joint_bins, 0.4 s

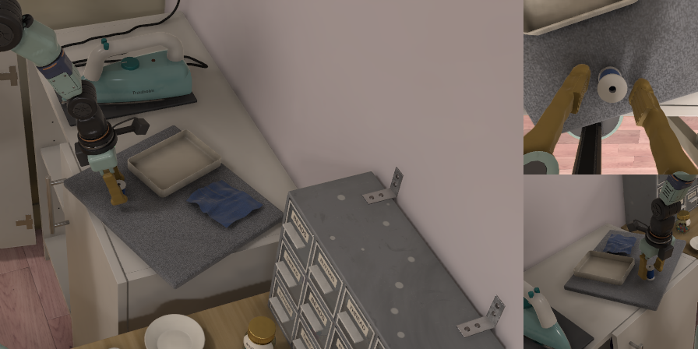R joints 17 39 112 1 13 -1, 388 -99 52, 25 -7 -97, -29 -96 0, 42. Torso joints 722. Camera -65 -1219 1233, 42 60 -68, 87 -49 11

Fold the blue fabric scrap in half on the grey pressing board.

135 102 125 144 152 98 108 128
